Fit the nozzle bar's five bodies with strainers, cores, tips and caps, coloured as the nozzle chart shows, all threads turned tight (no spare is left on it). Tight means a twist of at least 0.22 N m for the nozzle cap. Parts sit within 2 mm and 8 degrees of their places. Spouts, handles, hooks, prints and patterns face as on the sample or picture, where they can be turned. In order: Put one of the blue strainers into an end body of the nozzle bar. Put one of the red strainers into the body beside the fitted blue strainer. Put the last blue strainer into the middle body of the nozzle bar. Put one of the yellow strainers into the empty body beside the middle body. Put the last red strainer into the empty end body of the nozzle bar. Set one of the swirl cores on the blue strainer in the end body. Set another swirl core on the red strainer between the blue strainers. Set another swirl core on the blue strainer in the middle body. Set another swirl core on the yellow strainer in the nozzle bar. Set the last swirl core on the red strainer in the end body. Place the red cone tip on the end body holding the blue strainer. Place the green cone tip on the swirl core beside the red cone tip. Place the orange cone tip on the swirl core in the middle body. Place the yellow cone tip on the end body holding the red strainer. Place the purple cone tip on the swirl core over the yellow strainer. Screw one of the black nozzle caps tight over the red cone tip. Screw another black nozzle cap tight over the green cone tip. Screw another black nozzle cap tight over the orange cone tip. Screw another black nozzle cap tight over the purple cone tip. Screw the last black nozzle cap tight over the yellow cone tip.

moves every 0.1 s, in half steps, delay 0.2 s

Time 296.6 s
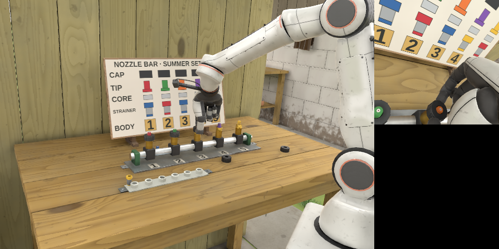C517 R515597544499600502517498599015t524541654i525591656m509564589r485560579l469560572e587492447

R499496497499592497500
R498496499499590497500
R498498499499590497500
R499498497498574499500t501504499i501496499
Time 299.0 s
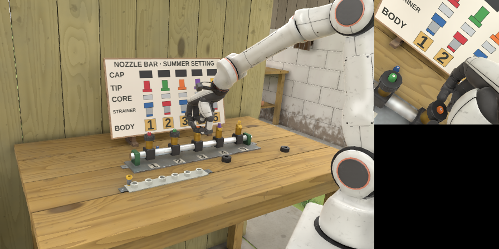C517 R515597545500600502445498584021t524536654i524596656m509562605r486557593l470556584e596490445

R502498501499468502500
R500498500499466502500
R500498500499464502500
R500498500497460501500
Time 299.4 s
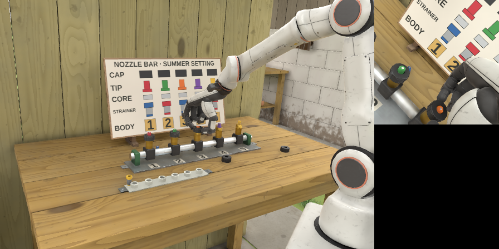C517 R515597545499600502425498566021t524536654i524596656m509562605r486557594l470556584e596490447

R499498502497454501500
R499496502498448504500
R498498499498440504500
R500498500497430501500
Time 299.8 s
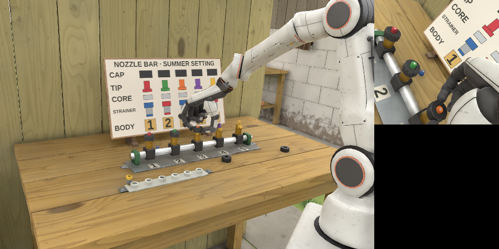C517 R515597545498600502407498536021t524536654i524596656m509562605r486557594l470556584e595492454

R498500499498418499500
R498500499497412501500
R500500500496410500500
R500500500496410498500t500505500i500495500
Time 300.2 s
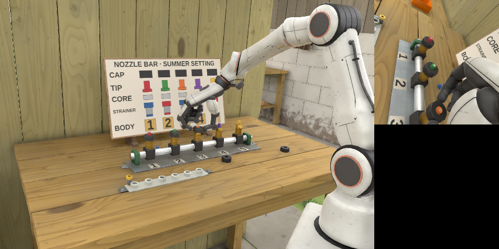C517 R514597545497600501403498477021t524536654i524596656m509562605r486557594l470556584e589499469

R499500497496412498500
R500500496496424498500t500505500
R502500496495458496500t500499500i500499500
R501500498495498496500t500501499i501497499m500500498r500500499l500500499
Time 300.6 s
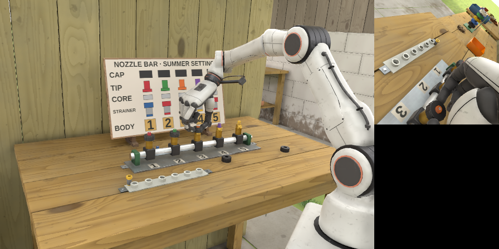C517 R514597545497600500432498427016t524540655i524593657m509562605r486557594l470556584e582510481

R503500499497540497500t500504498i501494497m500499495r500500496l501500496
R504498500500572500500t500507498i501493497
R504496500502588501500t501506498m500500495r500500496l501501496
R504496500502592501500t501508498i501492498m500500495r500500496l501501496
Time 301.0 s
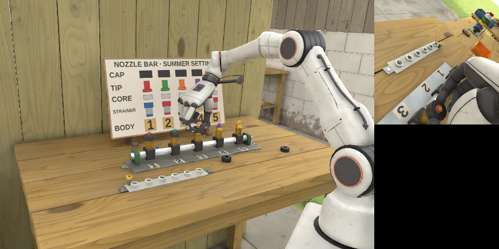C517 R514598545499600498420498439015t523540654i525591656m509561601r486557590l470556581e583509481

R505496498501592503500t502508498r500501496
R506496496503590503500m500500496r500501496l500501497
R504496495504584502500m500500496r500501496l500501497
R504496495504574500500m500500496r500501496l500501497
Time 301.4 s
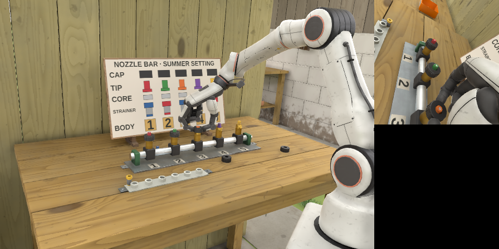C517 R515597546498600498400498504014t524540654i525590656m509561596r486557586l470557577e591496464

R502498494504564500500m500500496r500501496l500501497
R502498494503556499500
R502498496503548499500m500502498r499502498l500501498
R502498496503540499500
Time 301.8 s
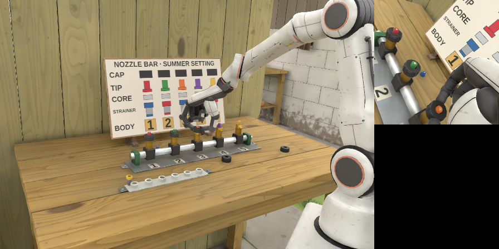C517 R515597546498600500412498547014t524541654i525591656m509561592r486558582l469558574e595492453

R502498496503536499500
R502498496503534499500m500501499r500502499
R502498496503532499500
R500498496503532499500
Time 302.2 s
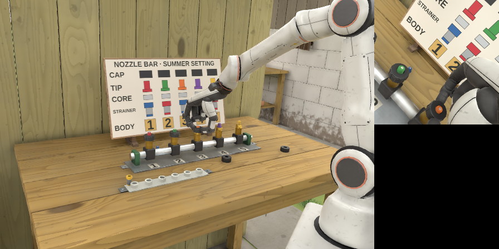C517 R515597546498600501430498571015t524541654i525591656m509563590r486560580l469559572e596490447

R499498497502532501500
R499498497502534501500
R499498497501536498500
R499498497501538498500
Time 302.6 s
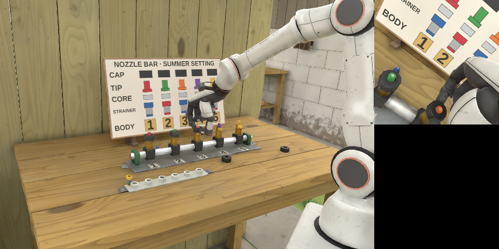C517 R515597545498600502452497588015t523541654i525591656m509564589r486561580l469559572e596490444

R499498497501546498500
R499498497501556498500
R499498497501564498500
R497498497501574498500
